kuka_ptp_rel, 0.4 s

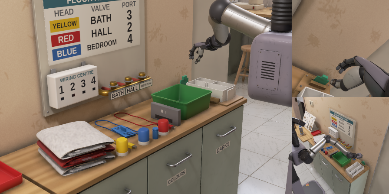R joints 114 -8 -53 92 -40 47 84, 608 -391 164, 40 2 -92, 86 -35 37, 26, tips 12 20 105, 20 58 105, 5 58 105, -8 34 55. Torso joints 713. Base. Camera -411 1186 619, 61 -73 -32, -77 -64 -1

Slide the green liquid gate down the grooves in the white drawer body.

PTP_REL {A1 -6.83, A2 -0.45, A3 -2.14, A4 -11.85, A5 -7.76, A6 -11.36, A7 -0.54}
